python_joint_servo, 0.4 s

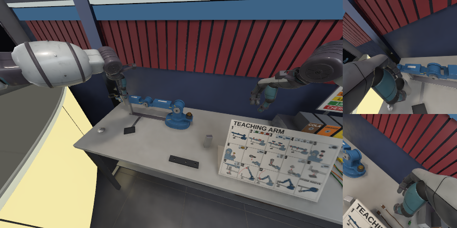R joints 129 77 -100 119 72 -68 47, 657 -382 1173, 0 0 -100, 100 -1 0, 37, tips 21 29 153, 30 86 154, 5 87 154. L joints 125 53 -106 98 63 -75 78, 811 334 1128, -1 -1 -100, -88 -48 1, 43, tips 21 -26 153, 30 -90 154, 6 -90 154. Torso joints 502. Base. Head 3 39. Camera 187 5 1481, 78 4 -63, 5 -100 0
right.servo_j([2.252, 1.338, -1.751, 2.070, 1.249, -1.189, 0.815])
right.gripper.move(0.037)
right.move_thumb(0.021, 0.029, 0.153)
right.move_index(0.030, 0.086, 0.154)
right.move_middle(0.005, 0.087, 0.154)
left.servo_j([2.185, 0.933, -1.846, 1.716, 1.094, -1.314, 1.366])
left.gripper.move(0.043)
left.move_thumb(0.021, -0.026, 0.153)
left.move_index(0.030, -0.090, 0.154)
left.move_middle(0.006, -0.090, 0.154)
torso.move(0.502)
base.move(0.000, 0.000, 0.000)
head.move(0.053, 0.681)

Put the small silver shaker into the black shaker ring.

right.servo_j([2.249, 1.337, -1.753, 2.069, 1.248, -1.188, 0.816])
left.servo_j([2.190, 0.901, -1.822, 1.450, 1.179, -1.224, 1.114])
left.gripper.move(0.028)
left.move_thumb(0.022, -0.045, 0.149)
left.move_index(0.029, -0.078, 0.152)
left.move_middle(0.006, -0.083, 0.152)
